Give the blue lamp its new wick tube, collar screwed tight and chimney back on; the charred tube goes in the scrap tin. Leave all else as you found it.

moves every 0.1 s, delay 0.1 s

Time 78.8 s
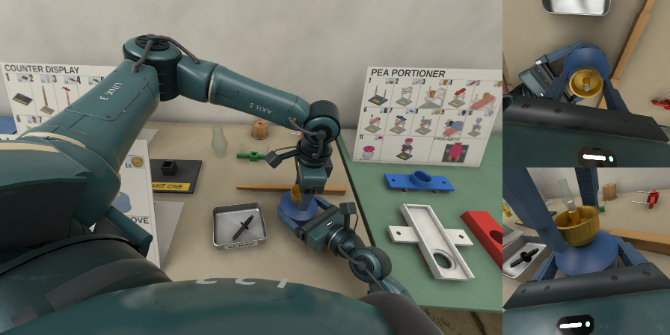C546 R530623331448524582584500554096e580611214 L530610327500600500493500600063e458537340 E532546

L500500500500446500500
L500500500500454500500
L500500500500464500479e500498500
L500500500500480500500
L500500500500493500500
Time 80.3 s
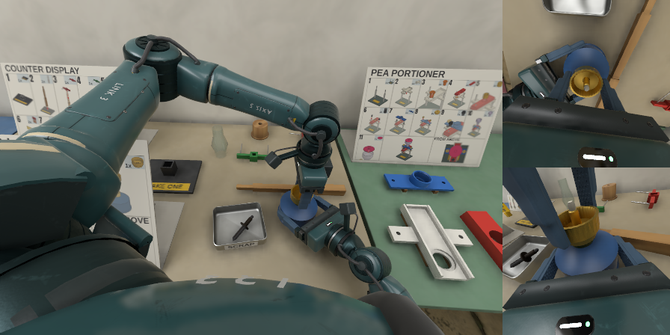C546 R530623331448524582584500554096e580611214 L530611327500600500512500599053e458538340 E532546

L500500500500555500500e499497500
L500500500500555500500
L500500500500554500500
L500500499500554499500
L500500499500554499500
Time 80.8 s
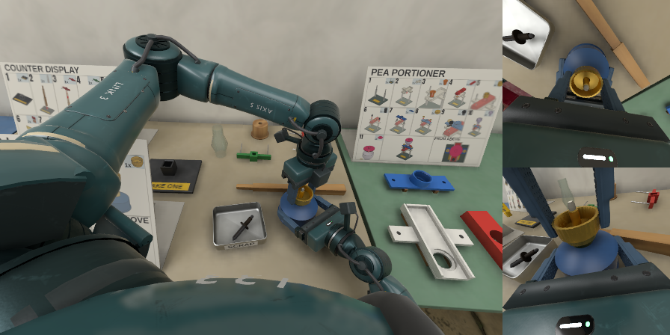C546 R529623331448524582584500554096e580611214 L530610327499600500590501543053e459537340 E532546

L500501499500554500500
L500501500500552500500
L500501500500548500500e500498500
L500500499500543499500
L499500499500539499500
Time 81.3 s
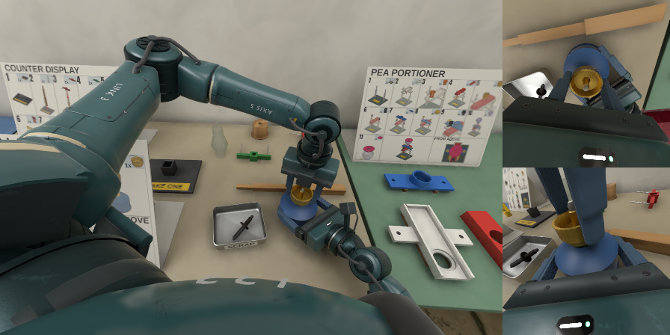C546 R529623331448524582584500554096e580612214 L530611327499600500588501452053e459538340 E532546

L499500499500534500500
L500501499500530500500
L500501500499526500500
L500500500499524500500
L500500500500522500500
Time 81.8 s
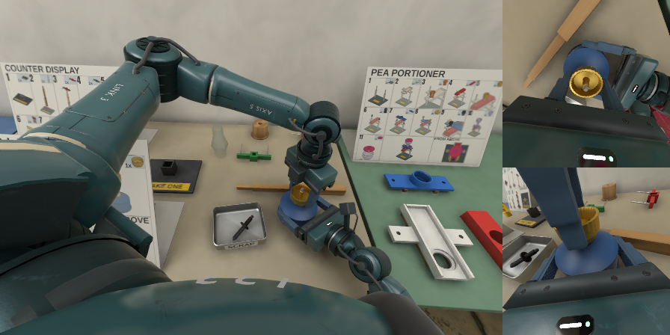C546 R530623331448524582584500554096e580612214 L530611327499600500548500412054e459538340 E532546

L500500500500520500500
L500500500500518500500
L500500500500515500500
L500500500500510500500
hold
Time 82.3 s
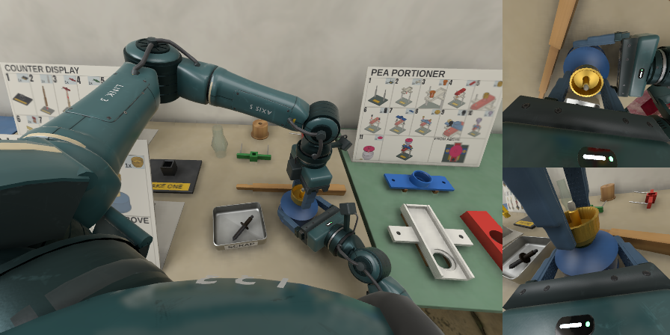C546 R530623331449523583585500553096e579612214 L529611327499600500519500402053e458539340 E532546

hold
R499500500500498499514 L500500500500502500519
hold
hold
hold
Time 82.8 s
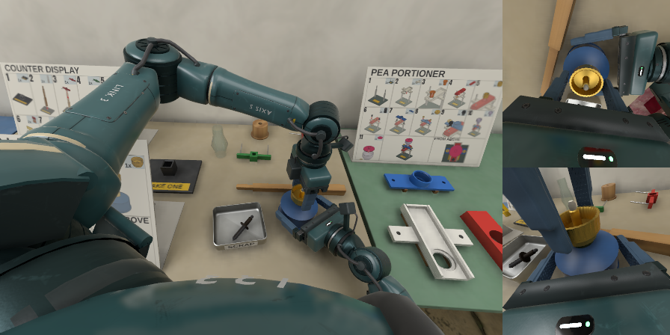C546 R530623331448524582584500554110e580612214 L529611327500600500517500401067e458539340 E532546

R500499499 L500500500500499500500
R501499497 L500500500500496500500
R503498494 L500500500500491500500e500497500
R507496490 L500500500500483500500
R510494485 L500500500500476500500
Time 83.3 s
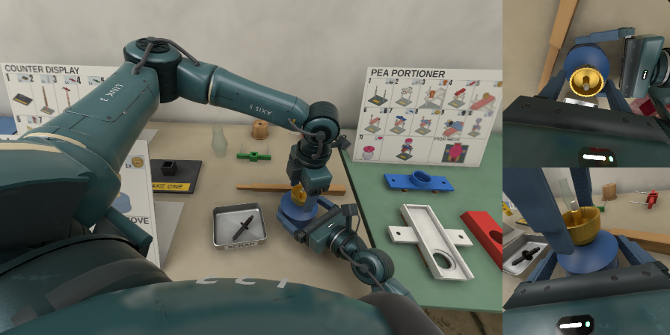C546 R530623329448524582584500554110e581612213 L529611327500600500526500403072e458539340 E532546

R511490482 L500500500500471500500
R512486481 L500500500500468500500
R512483481 L500500500500467500500
R512481482e506498490 L500500500500467500500e501497500
R511480484e511497485 L500500500500467500500
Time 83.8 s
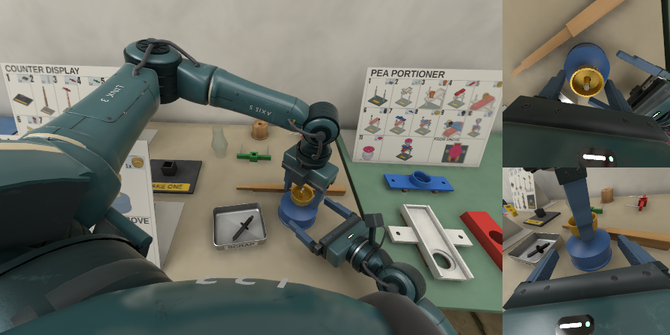C546 R537616319448524582584500554110e586610204 L529611327500600500574500433072e458539340 E532546

R510480484500500501500e512494486 L500500499500467500500
R509481486e510493488 L500500499500469500500
R508484488e508495490 L499500500500472500500
R505489492e506496493 L499500500500481500500
R503493496e503498497 L500500500500489500472
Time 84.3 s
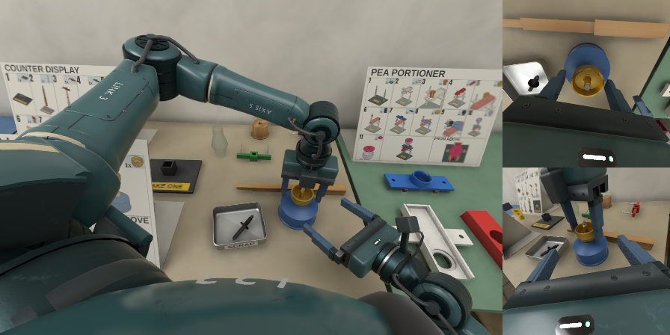C546 R542605312447524582584500554110e591607197 L529610327500600500598500482072e458537340 E532546

R502497498e502499498 L500500500500494500500
R501499499e501499499 L500501500500497500500
Re501499500 L500500500
hold
hold
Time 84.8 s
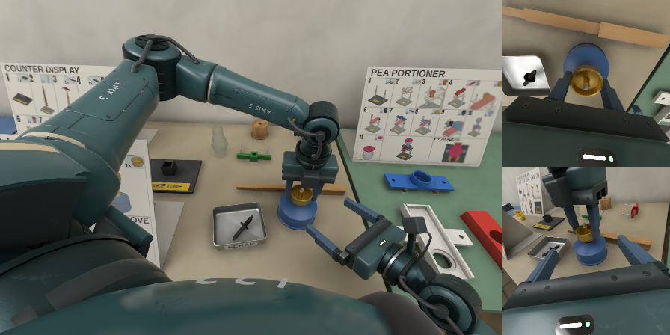C546 R542604311447524582584500554110e592606196 L529610327500600500600500490053e458537340 E532546

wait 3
L500493500
L499485501
L493474504500499500500
L485466507
L474469512500498500500
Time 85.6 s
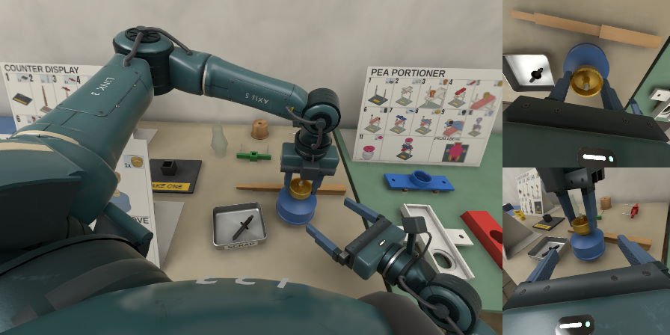C546 R542604311447524582584500554110e592606196 L527603328499600500600501491053e456535339 E532546

L466476517500497500500
L460483519500497500500
L459488519500497500500
L458490519e460499490
L458491519501498501500e459497487
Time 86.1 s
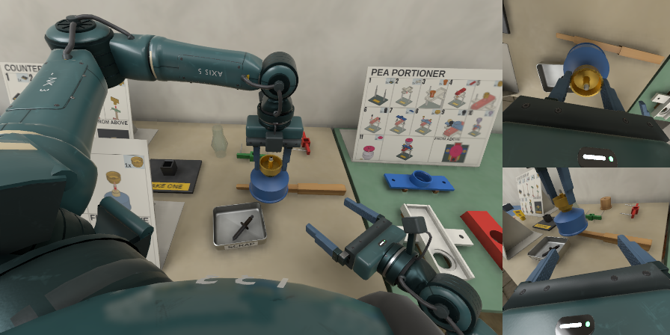C546 R542604311447524582584500554110e592606196 L508593337500600500600500495053e436531337 E532546

L458492519501497501500
L458492520500497500500
L459491521500497500500
L458492521
L459492521500498501500
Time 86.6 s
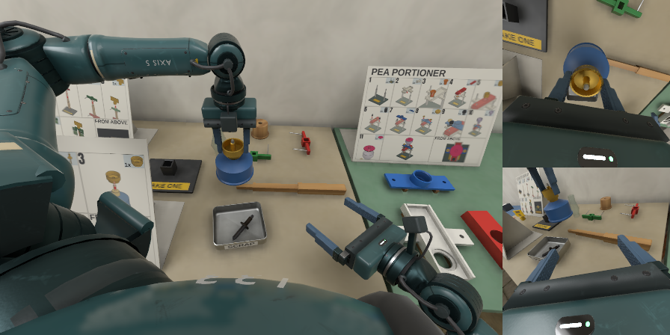C546 R542604311447524582584500554110e592606196 L485589348500600500600500500053e415532329 E532546

L459492521500497500500
L460493523500497500500
L462495526
L465497529500498501500
L467498532501497501500e495498495
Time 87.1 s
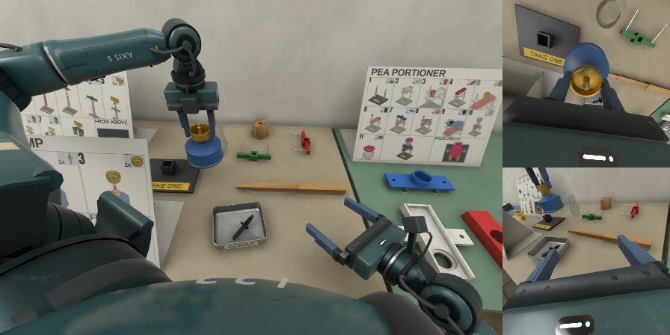C546 R542604311447524582584500554110e592606196 L464586360500600499600500504053e402536320 E532546

L470500534501497500500
L473502537500497500500
L476504539500497501500
L479504540501497501500
L481506540501497500500
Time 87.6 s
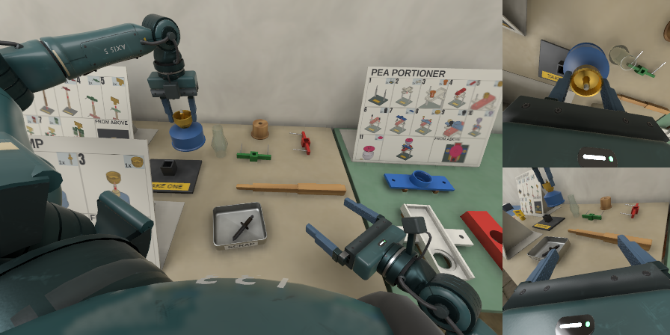C546 R542604311447524582584500554110e592606196 L449588380500600499600500509053e403536321 E532546

L483509540500497500500
L484514540500497500500
L485519537501497501500
L487526531501498501500
L490532524501498500500
